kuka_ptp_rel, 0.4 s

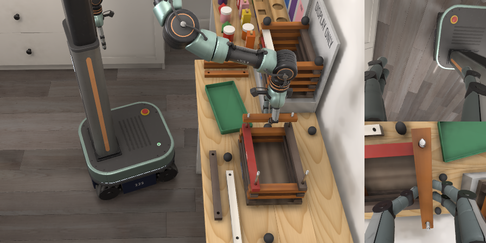R joints 6 54 58 57 -78 -97, 383 -646 960, 0 3 -100, 34 94 3, 18, tips 0 -17 145, 12 17 147, -12 17 146. L joints -41 8 68 13 -27 84, 0 300 677, 0 0 -100, 0 -100 0, 126, tips 0 75 145, 12 -74 147, -12 -74 147. Torso joints 916. Base. Camera -223 -1403 2044, 23 60 -77, 94 -35 1

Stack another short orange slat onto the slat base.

R: PTP_REL {A1 3.72, A2 -4.15, A3 -7.34, A4 -4.06, A5 3.02, A6 -4.13}
R: GRIP(2.9)
L: PTP_REL {A1 0.00, A2 0.01, A3 -0.06, A4 0.05, A5 0.07, A6 -0.05}
